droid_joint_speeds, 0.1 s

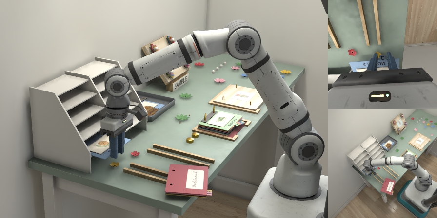R joints -31 29 87 0 64 33, 555 293 66, 0 0 -100, 4 100 0, 26. Torso joints 352. Base. Camera -148 1552 823, 37 -84 -39, -91 -41 3

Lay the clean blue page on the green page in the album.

[0.00, -0.01, 0.01, 0.00, 0.00, 0.00, 1.00, 0.000, 0.000, 0.000, 0.00]
